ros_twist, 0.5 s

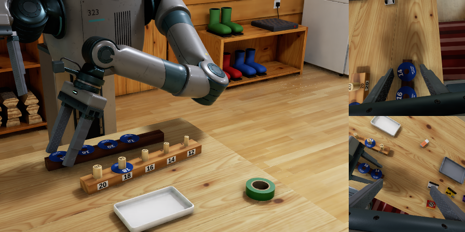R 398 -452 203, 43 -6 -90, 19 -97 15, 128. L 424 -328 29, 2 -48 -87, -100 -5 0, 72. Camera 1315 -697 534, -72 57 -40, 62 78 1

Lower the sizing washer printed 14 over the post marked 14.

right_twist: {linear: {x: 0.000, y: 0.000, z: 0.000}, angular: {x: 0.00, y: 0.00, z: 0.00}}
right_gripper: {position: 0.128}
left_twist: {linear: {x: 0.001, y: 0.001, z: 0.030}, angular: {x: 0.00, y: 0.00, z: 0.00}}
left_gripper: {position: 0.041}
